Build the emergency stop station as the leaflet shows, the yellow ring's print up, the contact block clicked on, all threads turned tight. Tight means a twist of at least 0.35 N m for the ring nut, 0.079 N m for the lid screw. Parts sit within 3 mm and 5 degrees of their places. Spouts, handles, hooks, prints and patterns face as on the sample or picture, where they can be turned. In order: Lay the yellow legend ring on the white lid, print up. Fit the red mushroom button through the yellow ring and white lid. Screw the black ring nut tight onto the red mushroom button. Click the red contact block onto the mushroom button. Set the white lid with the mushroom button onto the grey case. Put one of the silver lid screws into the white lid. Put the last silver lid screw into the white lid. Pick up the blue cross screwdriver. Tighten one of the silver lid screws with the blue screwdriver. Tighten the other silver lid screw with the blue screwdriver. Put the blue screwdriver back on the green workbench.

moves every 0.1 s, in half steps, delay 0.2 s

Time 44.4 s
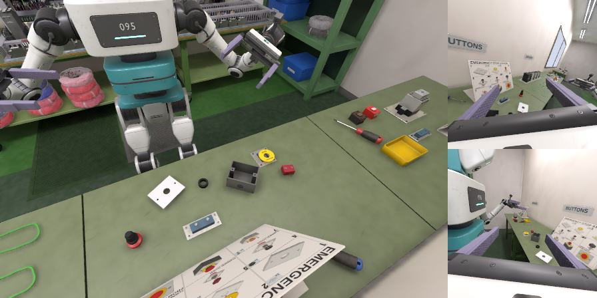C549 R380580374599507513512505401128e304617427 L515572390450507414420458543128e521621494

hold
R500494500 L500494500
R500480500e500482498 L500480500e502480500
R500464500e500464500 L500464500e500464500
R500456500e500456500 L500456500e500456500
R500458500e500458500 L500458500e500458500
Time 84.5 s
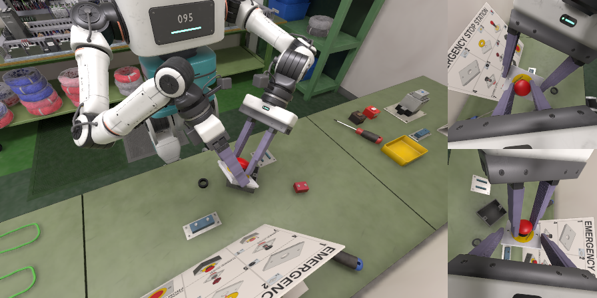C549 R513604323544586474535457417100e421589343 L515602324457572445426507567040e570576428

R528470485471498519500e539418477 L528474485469500521500
R530470485469498519500e542418485 L530474485469498519500
R532468485469498519500e547418492 L532474485469498519500
R534468484469496519500e549420500 L532472485469496519500
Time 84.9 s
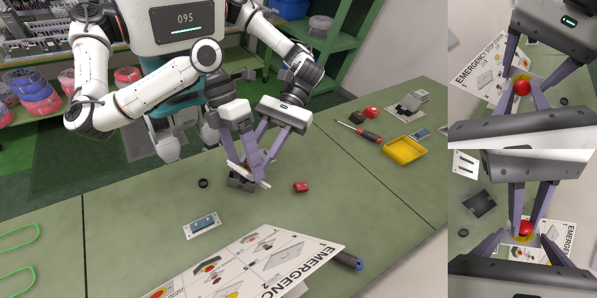C549 R519597319531583454542445428100e430571337 L521596321448550431425511565040e572584438

R536468486468494517500e550428508 L534472486469496519500
R536468486468494517500e549432514 L536472486467494520500
R538468484468494517500e550440520 L538472484469492519500
R542468483468492517500e551452526 L540472483468492517500
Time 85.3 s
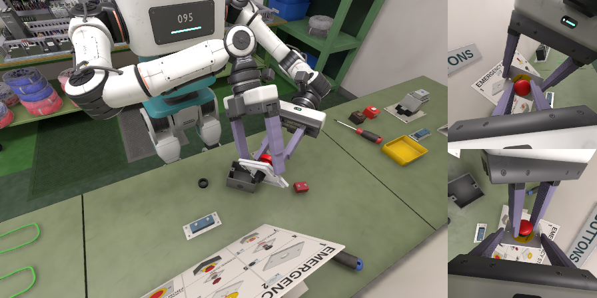C549 R527591316521574436553436445100e441555339 L529590318445523420421515559040e570594444

R544468485468490515500e545456527 L544472485468490515500
R548468484468488515500e546460531 L546472482468488515500
R548468484470488513500 L548470482468488513500
R548474486471486511500 L548476484469486511500
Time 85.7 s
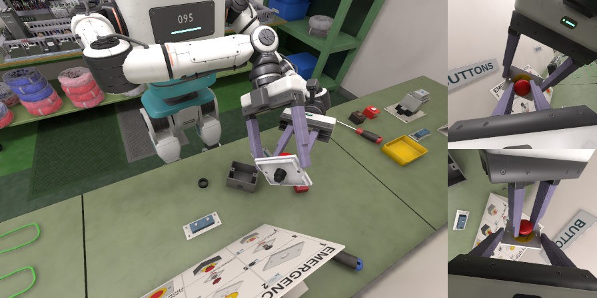C549 R536583312518559421565433465100e452544345 L539584314449496414415518549040e561604445

R546474486475486508500 L546476484473486510500
R542478487479486507500 L540480485479486507500
R535484490481488507500 L533484489483486505500
R527488494485490505500e512488512 L525488492485488505500
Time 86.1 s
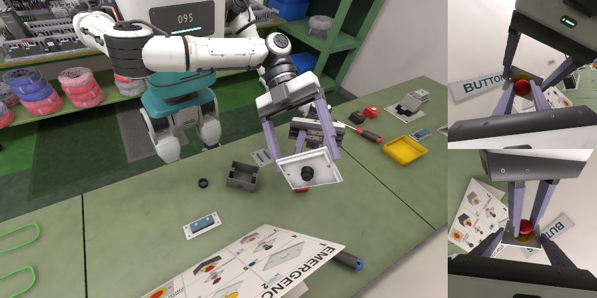C549 R546578308522544413573433485100e458542351 L549579311459475412409520537040e552609440

R517490495488494502500e508488509 L517492493488494504500
R508494497492496501500e505490505 L508494497492496503500
Re500492502
L500498500498500500500
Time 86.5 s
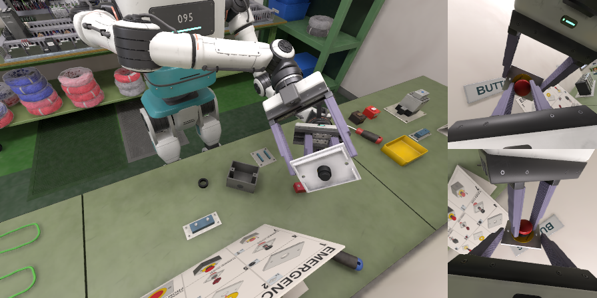C549 R551576307526536410575434495100e460540353 L553577309465466413407520530040e547610437

hold
hold
hold
hold
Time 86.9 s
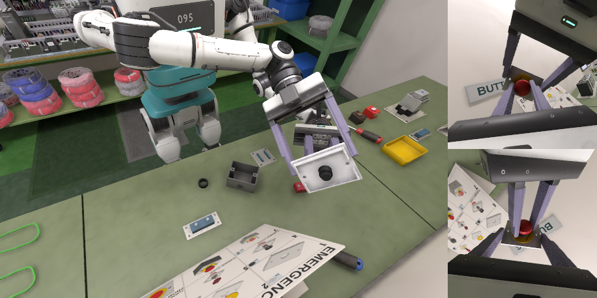C549 R551576307526536410575434496100e460540353 L553577309465466413407520530040e547610436

R500500500500500500521
hold
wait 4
R497496509
R495492519
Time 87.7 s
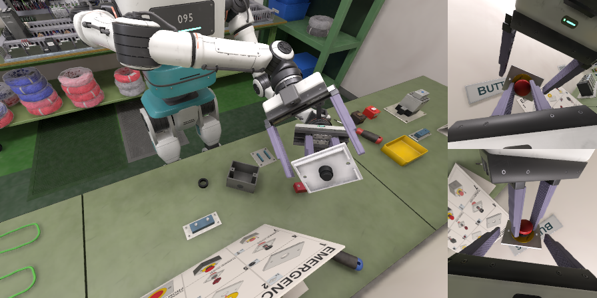C549 R551576307526536410575434495121e460540353 L553577309465466413407520530040e547610437

R491486534
R485482547
R480478562500502502500
R476474575502502502500e502466512
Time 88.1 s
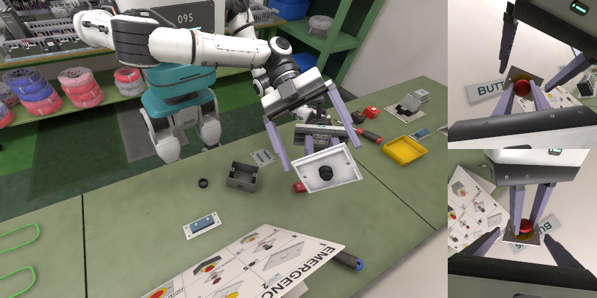C549 R549574313526536410575434496121e460537353 L553577309465466413407520530040e547610437

R463498569512500502460e490460504
R440538544523500506460e468484477
R428568520532500509460
R433580509536502510460
